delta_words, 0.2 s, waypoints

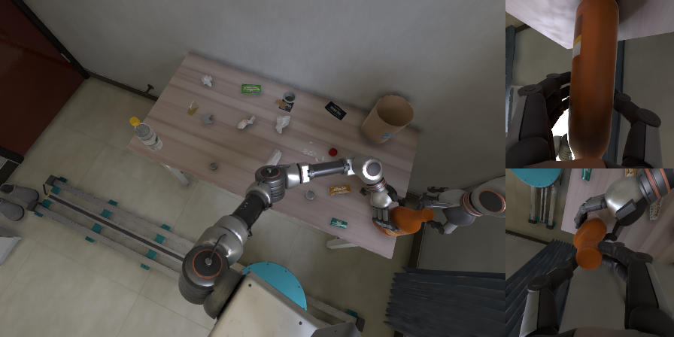R 523 736 120, 0 100 0, 0 0 100, 31, tips 0 -25 145, 23 21 146, 0 24 146, -23 77 145. L 508 894 125, 54 48 -69, 79 0 62, 53, tips 0 38 144, 23 -32 146, 0 -33 146, -23 -32 146. Base. Camera 1005, -1 94 34, 100 1 0

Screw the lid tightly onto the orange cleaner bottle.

R right 1 down 9 close 15t500509498i500494499m500490497r500500500 L right 0 tipaway 0 close 15t500467490i500518496m500519496r500519496 B500500500
